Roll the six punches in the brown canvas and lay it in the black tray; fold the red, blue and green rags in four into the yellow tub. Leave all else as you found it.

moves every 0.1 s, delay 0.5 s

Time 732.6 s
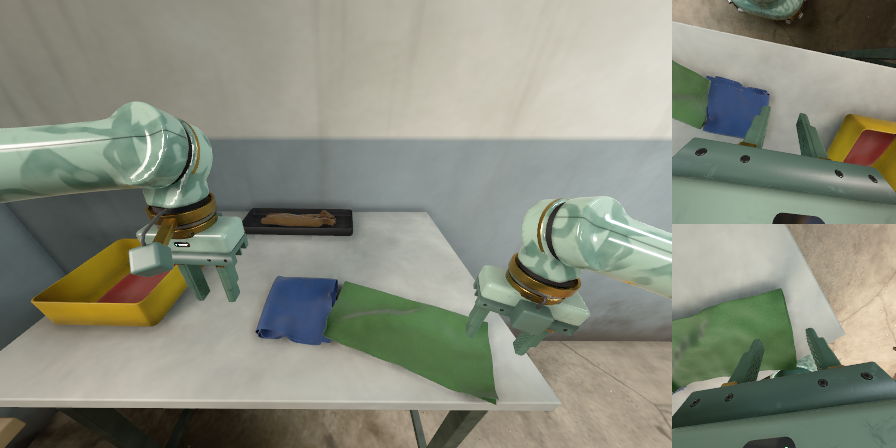C532 R564592303496600501592504460060e626551263 L453570308500600500400500506038e388519275 E500532

R500501500
L500499499
hold
hold
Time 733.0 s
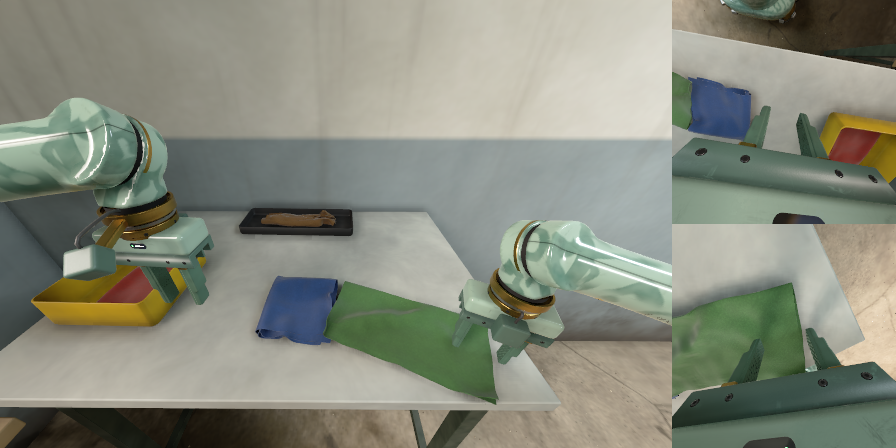C532 R561599303496600501592504461060e625555265 L443569306501600500400501508038e381521269 E500532

hold
R500500499
R500501499
R500502499
R500502500
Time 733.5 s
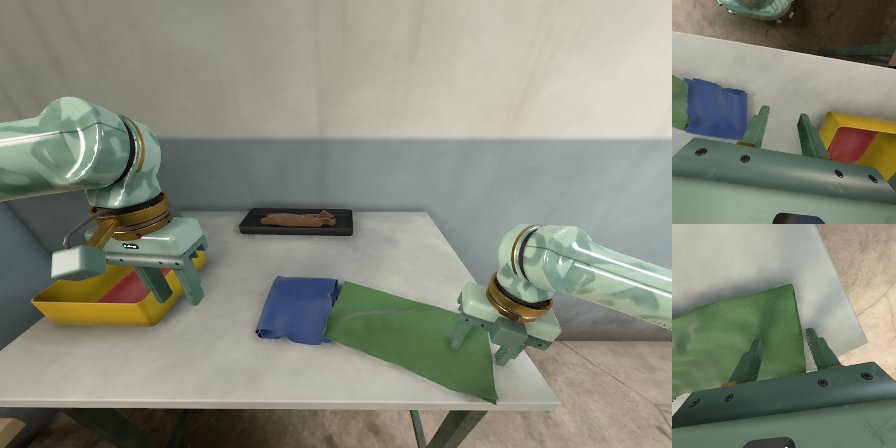C532 R561600303496600502592504461060e624556265 L442569306500600500400500509041e380522268 E500532

R500502500
R500503500
R500503500500500500496
R499503500
R498502501500500501492
R496502501
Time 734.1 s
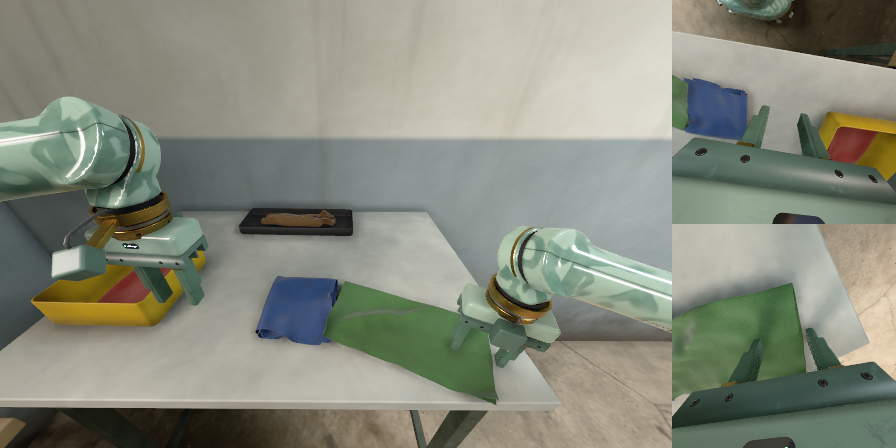C532 R561601303496600502592504461060e624556264 L442569306500600500400500509041e380522268 E500532

R496502502501500502494
R496502502
R496501502501500501496
hold
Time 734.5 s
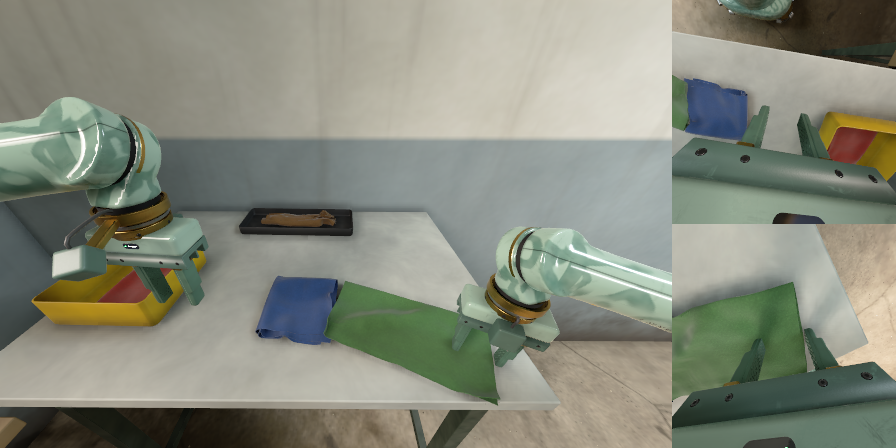C532 R561601303497600501592503460056e624556265 L442569306500600500400500509041e380522268 E500532

R496502501501499502496
R496502501
R496502501501500502495
R496501502
